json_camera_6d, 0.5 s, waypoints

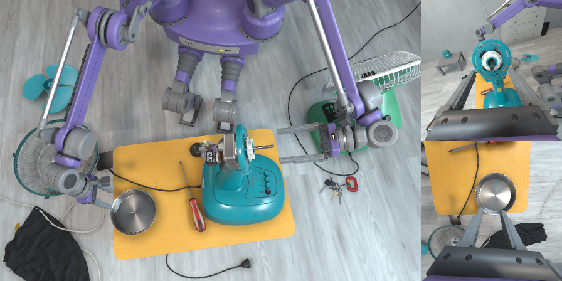R -333 190 1069, 26 39 89, 1 92 -40, 40. L 192 14 872, -96 12 25, 2 -87 49, 76. Camera 1548, 0 -40 -92
{"right": {"position": [-0.333, 0.190, 1.069], "rotation": [0.966, -0.111, -0.232, 0.009, 0.915, -0.402], "gripper": 0.040}, "left": {"position": [0.192, 0.014, 0.872], "rotation": [-0.274, -0.481, -0.833, 0.023, -0.869, 0.494], "gripper": 0.076}}

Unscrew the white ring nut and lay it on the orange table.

{"right": {"position": [-0.333, 0.190, 1.069], "rotation": [0.966, -0.111, -0.232, 0.009, 0.915, -0.403], "gripper": 0.040}, "left": {"position": [0.122, 0.022, 0.888], "rotation": [-0.275, -0.479, -0.833, 0.014, -0.869, 0.495], "gripper": 0.076}}
